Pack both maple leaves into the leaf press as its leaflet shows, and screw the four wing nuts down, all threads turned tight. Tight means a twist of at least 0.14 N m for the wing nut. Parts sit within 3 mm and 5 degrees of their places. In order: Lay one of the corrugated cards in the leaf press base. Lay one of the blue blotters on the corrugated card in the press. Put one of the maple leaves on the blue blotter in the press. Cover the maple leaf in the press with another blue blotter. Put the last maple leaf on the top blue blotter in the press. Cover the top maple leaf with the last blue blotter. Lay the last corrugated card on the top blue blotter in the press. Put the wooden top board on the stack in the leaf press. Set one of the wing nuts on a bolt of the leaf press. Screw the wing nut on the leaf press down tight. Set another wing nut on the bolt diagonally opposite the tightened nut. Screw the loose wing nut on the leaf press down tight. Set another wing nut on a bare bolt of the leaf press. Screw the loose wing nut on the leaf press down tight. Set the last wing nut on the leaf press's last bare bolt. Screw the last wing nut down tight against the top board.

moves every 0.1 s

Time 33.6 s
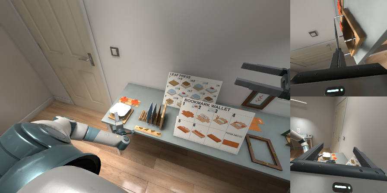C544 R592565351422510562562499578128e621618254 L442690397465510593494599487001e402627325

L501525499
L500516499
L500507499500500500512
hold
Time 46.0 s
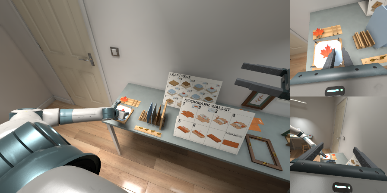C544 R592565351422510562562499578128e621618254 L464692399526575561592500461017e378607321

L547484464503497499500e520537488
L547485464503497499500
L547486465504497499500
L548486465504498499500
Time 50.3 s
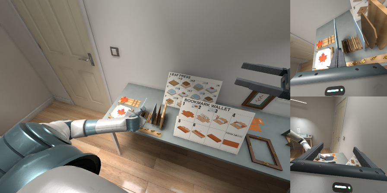C544 R592565351422510562562500578128e621618254 L486678389503565576587537466001e401628323

L473499504506502521500e502498503
L472498504507503521500e501498502
L473498504507503521500
L473498504507503521500
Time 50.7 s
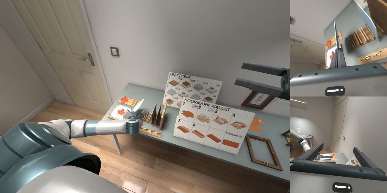C544 R592565351422510562562499578128e621618254 L476678391489558581573560467001e400627324

L473499505507502521500
L473500504507502521500
L474500504507502521500
L474499503506502521500
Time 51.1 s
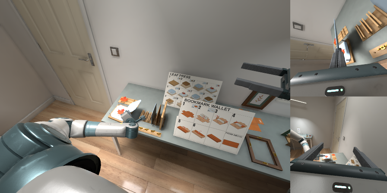C544 R592565351422510562562500578128e621618254 L468678392479548585556577470001e400626324

L474499503506502521500
L475499504507503521500
L475500504507503521500
L475500504507503521500
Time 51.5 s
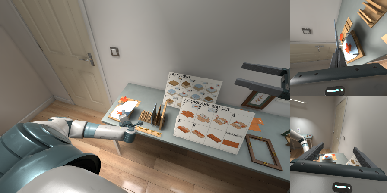C544 R592565351422510562562499578128e621618254 L458678394471532590530593476001e399625325

L475500503507502521500
L476501503507502521500
L474504504506502520500
L471507504506502519500
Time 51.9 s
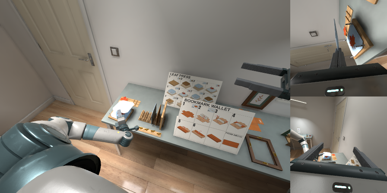C544 R592565351422510562562499578128e621618254 L449680396467517593504599484001e398625325

L473512504504502515500
L481518502
L490517500
hold
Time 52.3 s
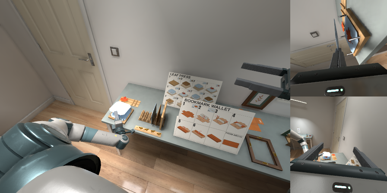C544 R592565351422510562562499578128e621618254 L442686397467511594494599487001e398626323

L500503498500500500500
L500500499
hold
L500499499
L501505499
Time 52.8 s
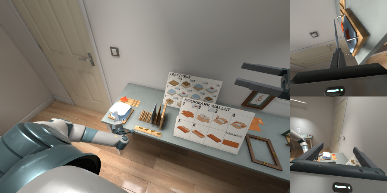C544 R592565351422510562562499578128e621618254 L442686397467511594494599486001e398627323

L501516498
L501524498
L501525498
L501519499
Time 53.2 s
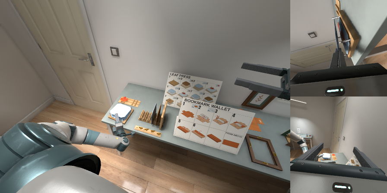C544 R592565351422510562562500578128e621618254 L442693397467511594494599487001e402630321

hold
L500503499500500500512
hold
hold
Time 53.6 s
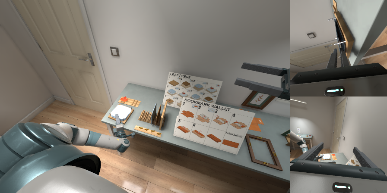C544 R592565351422510562562499578128e621618254 L443696397467511594494599487013e403632321

hold
L498498494
L494498487
L491499481
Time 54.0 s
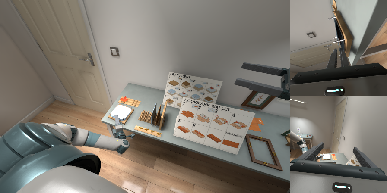C544 R592565351422510562562500578128e621618254 L442696394467511594494599486013e402632320

L490499479
L492499482
hold
L499500496
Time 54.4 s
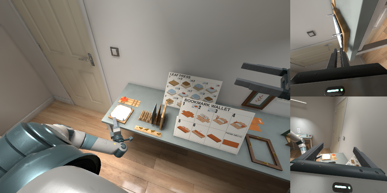C544 R592565351422510562562499578128e621618254 L439696389467511594494599486013e400631318

L501503500
L502504503
L503502505
L503499506
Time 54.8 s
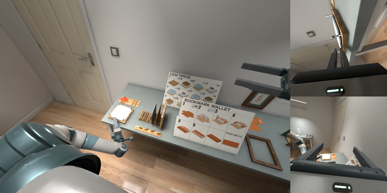C544 R592565351422510562562500578128e621618254 L440698390467511594494599487013e401632318

L503498506
L503499505
L502499503
hold
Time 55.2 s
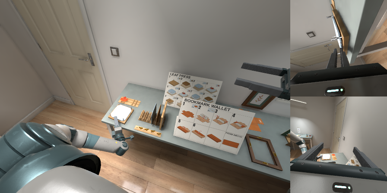C544 R592565351422510562562499578128e621618254 L441698393467511594494599487013e402632318

hold
hold
L499491497
L499483497500500499500
L499478505498498493500
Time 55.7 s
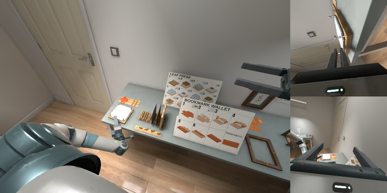C544 R592565351422510562562499578128e621618254 L441695392467511594494599486013e400631319

L499478516496496487500
L501482524495495482500
L502487527495495480500
L502491527494495479500
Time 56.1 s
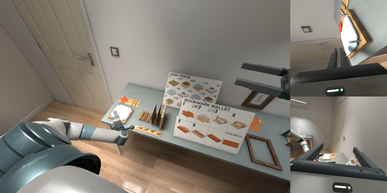C544 R592565351422510562562500578128e621618254 L441689401465525590517597480013e396625323

L503492527494495478500
L503493527494494478500
L504494527494494479500
L504495527494495479500
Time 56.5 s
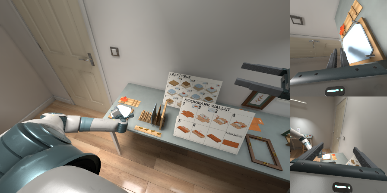C544 R592565351422510562562499578128e621618254 L442687411468540586543587476013e394620327

L505495528494495479500
L505496528494495479500
L505496528493495479540
L505497528493495478540
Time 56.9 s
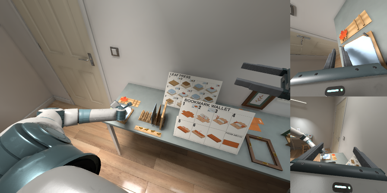C544 R592565351422510562562499578128e621618254 L443686421475555580566570473039e392615330

L506497528494495478540
L506498528494494478540
L506498528494495479536
L506499528494495479500
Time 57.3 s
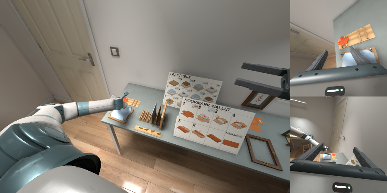C544 R592565351422510562562499578128e621618254 L445686432486566574584548474094e392611333

L506501527494495479500
L506502528494495478500
L507504527494495479500
L507508526494494479500
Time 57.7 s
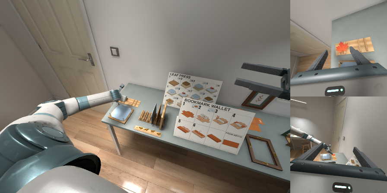C544 R592565351422510562562499578128e621618254 L447688441498573569594526476094e394609336

L507512524494495480500
L505516518495496483500
L503517512497497487500
L502512505498498492500
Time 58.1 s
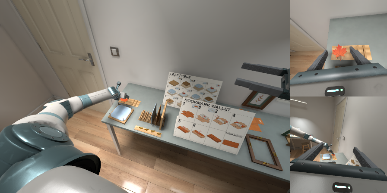C544 R592565351422510562562500578128e621618253 L449694449511576563598502481094e399611338

hold
hold
L500499498
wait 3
L501499498
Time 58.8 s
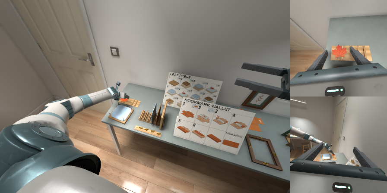C544 R592565351422510562562500578128e621618253 L449695449512577563598500481094e400611339

hold
hold
L500498498
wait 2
L501508503
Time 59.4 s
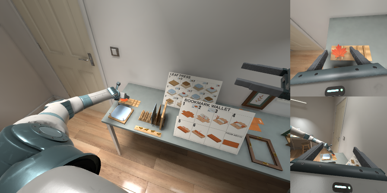C544 R592565351422510562562499578128e621618253 L449695449512577563598500481094e400611339

L502517507
L503523507
L502520505
L501513501
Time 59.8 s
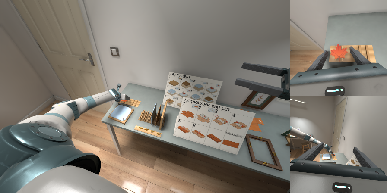C544 R592565351422510562562500578128e621618253 L450702452512577563598500481094e406615340

hold
hold
hold
hold
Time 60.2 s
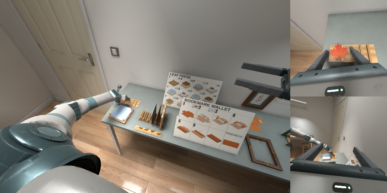C544 R592565351422510562562499578128e621618253 L450704452512577563598500481094e407615340

L501498499500500500488
hold
hold
L500498498
L500496497
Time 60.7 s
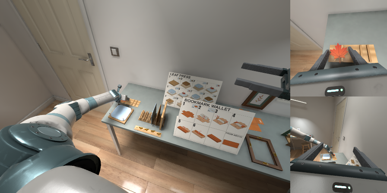C544 R592565351422510562562499578128e621618253 L450704452512577563598500481082e407615340

L500481493500502500500
L500465486500504500500
L500456472500507500500e459477489
L500458456500509500500e451473483
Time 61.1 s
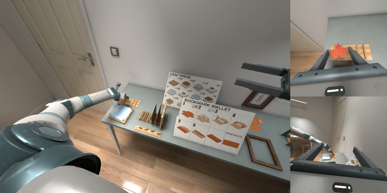C544 R592565351422510562562500578128e621618253 L450697449514577563598500479082e398610338

L500467443500510500500
L500476435500510500500
L500490431500510500500
L501500432500509499500
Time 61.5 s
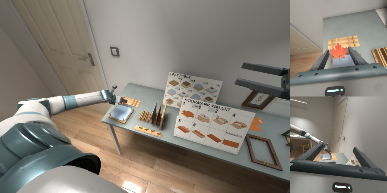C544 R592565351422510562562499578128e621618254 L450686427521576561594501466082e380599330

L501511444499508499500
L500517459499506499500
L500513477
L500507489
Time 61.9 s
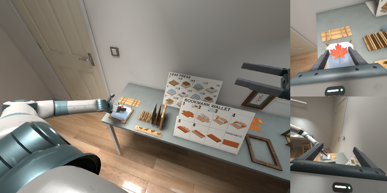C544 R592565351422510562562499578128e621618254 L450690412526577559591500459082e374597325

hold
hold
hold
L500507498
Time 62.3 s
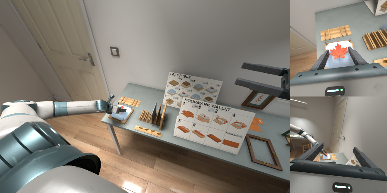C544 R592565351422510562562499578128e621618254 L450691411527577558591499459082e374597324

L501515499
L501520498
L500516499
L500510499
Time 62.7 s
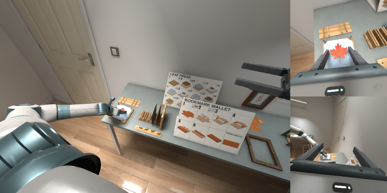C544 R592565351422510562562500578128e621618254 L450697411527577558591499459082e376601324

L500504499500500501510
hold
hold
hold
hold
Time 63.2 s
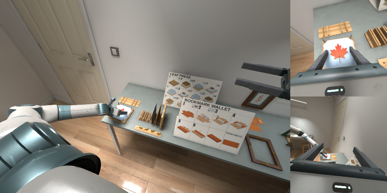C544 R592565351422510562562499578128e621618254 L450698411526577558591500459092e377602324

hold
L513490489501500499500e500506494
L526482479502499499460
L540478469503498499460
L546479464503497499460
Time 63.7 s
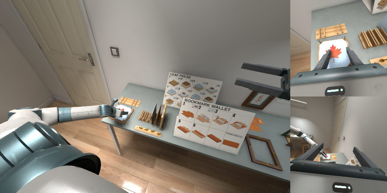C544 R592565351422510562562499578128e621618254 L458694405527576560591500460052e377606321

L551482462503497499466
L552484462504497499500
L553486462504498499500e527542486
L553486462504498499500
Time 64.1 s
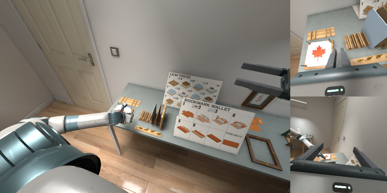C544 R592565351422510562562500578128e621618254 L476689392525573564593500463018e383617317

L554486462503497498500
L555487463503497498500
L556488465503497498500
L555488468504498499500e551542487
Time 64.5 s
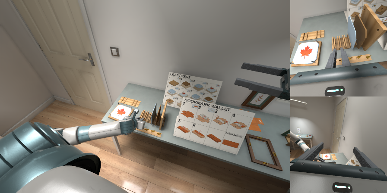C544 R592565351422510562562499578128e621618254 L495684379524570567594500466018e397633312

L549490477503498499500e548535490
L539492486e540525495
L523495495
L510498498
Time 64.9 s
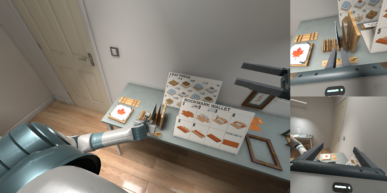C544 R592565351422510562562500578128e621618254 L509681374523568570595500468018e410642310

hold
hold
hold
hold
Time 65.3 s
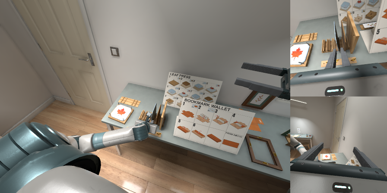C544 R592565351422510562562499578128e621618254 L510681373524568569595500468018e411643310

hold
hold
L499500500
hold
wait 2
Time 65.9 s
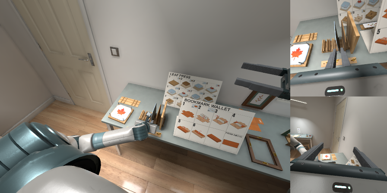C544 R592565351422510562562499578128e621618254 L510682374524568569595500468018e411643310

L503508508
L506517517
L507521522
L507519520
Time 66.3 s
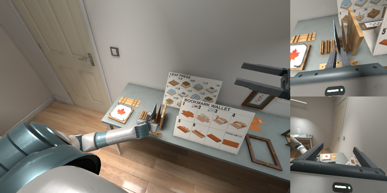C544 R592565351422510562562500578128e621618254 L512687380524568569595500468018e413643311

L504512512
L502505505
hold
hold
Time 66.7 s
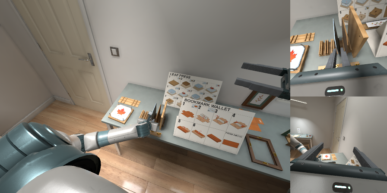C544 R592565351422510562562499578128e621618254 L513690382524568569595500468018e415643312

hold
L500499499501500500482
hold
hold
